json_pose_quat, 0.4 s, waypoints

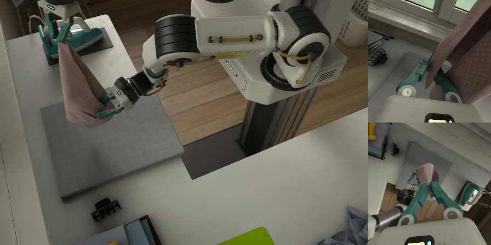R 541 -75 427, 30 6 -95, 62 -77 15, 1. L 510 -22 172, 96 16 -25, 17 -99 0, 1. Camera 533 599 956, -24 -52 -82, -91 41 1
{"right": {"position": [0.541, -0.075, 0.427], "rotation": [0.022, 0.928, 0.337, 0.156], "gripper": 0.001}, "left": {"position": [0.510, -0.022, 0.172], "rotation": [0.054, -0.787, -0.066, -0.612], "gripper": 0.001}}

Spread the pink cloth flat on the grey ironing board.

{"right": {"position": [0.544, -0.085, 0.427], "rotation": [0.029, 0.916, 0.371, 0.153], "gripper": 0.000}, "left": {"position": [0.516, -0.005, 0.188], "rotation": [0.065, -0.805, 0.006, -0.590], "gripper": 0.000}}
